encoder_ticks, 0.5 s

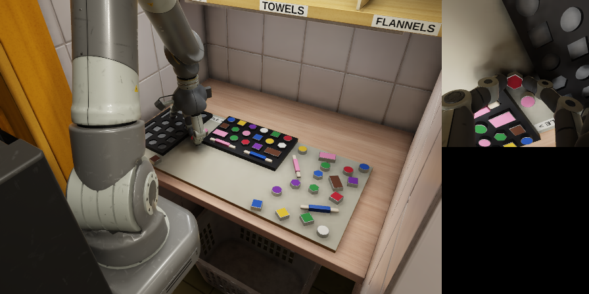R joints -29 23 -6 120 -6 42 -49, 483 185 38, 1 1 -100, 54 84 1, 21, tips 0 -24 176, 30 120 161, 0 20 178, -30 120 161. Torso joints 728. Camera -145 -361 647, 64 45 -63, 55 -83 -4
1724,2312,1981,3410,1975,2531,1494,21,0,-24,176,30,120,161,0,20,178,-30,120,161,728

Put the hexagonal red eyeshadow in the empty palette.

1692,2283,1957,3395,1962,2581,1591,6,0,-22,175,30,114,165,0,18,177,-30,114,165,728
